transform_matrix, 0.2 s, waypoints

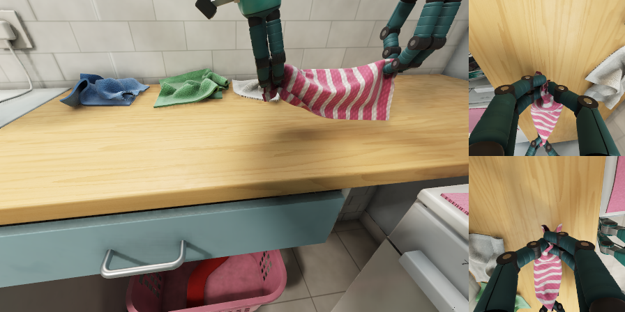R 497 -347 995, 8 -2 -100, -99 14 -8, 0, tips 0 -5 142, 12 3 144, -12 7 145. L 532 -142 977, 7 -26 -96, 98 -15 11, 0, tips 0 7 143, 12 -9 144, -12 -9 145. Base. Head -11 35. Camera 195 -17 1059, 80 -16 -57, -19 -98 0
right matrix: -0.145 -0.986 0.081 0.497 -0.989 0.144 -0.016 -0.347 0.004 -0.082 -0.997 0.995; gripper: 0.000; thumb: 0.000 -0.005 0.142; index: 0.012 0.003 0.144; middle: -0.012 0.007 0.145
left matrix: 0.172 0.983 0.071 0.532 0.954 -0.148 -0.260 -0.142 -0.245 0.113 -0.963 0.977; gripper: 0.000; thumb: 0.000 0.007 0.143; index: 0.012 -0.009 0.144; middle: -0.012 -0.009 0.145
base: 0.000 0.000 0.000
head: -0.193 0.609

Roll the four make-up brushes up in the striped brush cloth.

right matrix: -0.129 -0.987 0.094 0.500 -0.992 0.128 -0.017 -0.365 0.005 -0.095 -0.995 0.995; thumb: 0.000 0.013 0.132; index: 0.012 -0.009 0.137; middle: -0.012 -0.009 0.137
left matrix: 0.152 0.985 0.082 0.531 0.953 -0.124 -0.276 -0.158 -0.262 0.120 -0.958 0.976; thumb: 0.000 -0.013 0.131; index: 0.012 0.006 0.137; middle: -0.012 0.007 0.137
